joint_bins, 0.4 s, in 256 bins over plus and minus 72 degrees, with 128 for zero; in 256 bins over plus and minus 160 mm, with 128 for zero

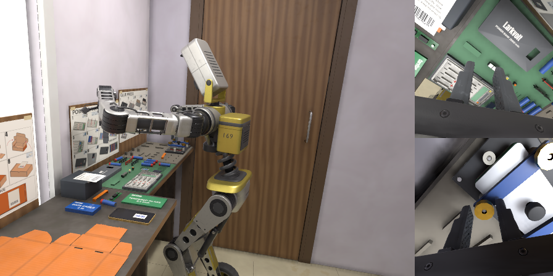R joints 86 62 -93 73 -90 84 -61, 493 -440 64, 0 0 -100, -95 31 0, 32. L joints 98 57 -82 100 -83 103 -95, 440 280 202, 0 0 -100, 65 -76 0, 27. Torso joints 363. Base. Camera -417 1194 515, 36 -90 -23, -92 -39 7

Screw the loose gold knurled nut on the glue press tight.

126 128 131 128 127 129 45 74 128 128 128 128 128 128 128 62 128 128 128 128
